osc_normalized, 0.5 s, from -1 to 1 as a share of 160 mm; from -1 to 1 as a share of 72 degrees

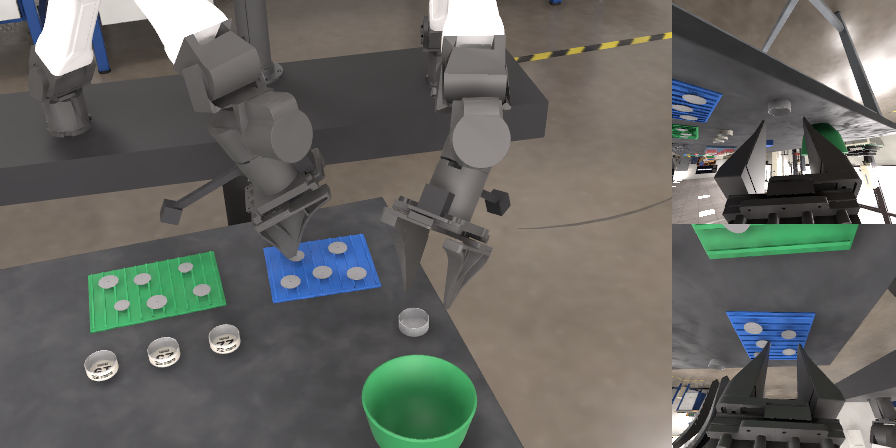R 399 -5 39, -2 47 -88, -100 5 5, 37. L 536 145 44, 43 -47 -77, 71 70 -3, 50. Camera 1231 -55 675, -80 11 -59, 17 99 -4

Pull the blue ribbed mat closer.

[-0.058, 0.035, -0.078, 0.003, -0.009, 0.027, 0.12, 0.020, -0.075, -0.080, 0.019, -0.015, -0.014, -0.30]
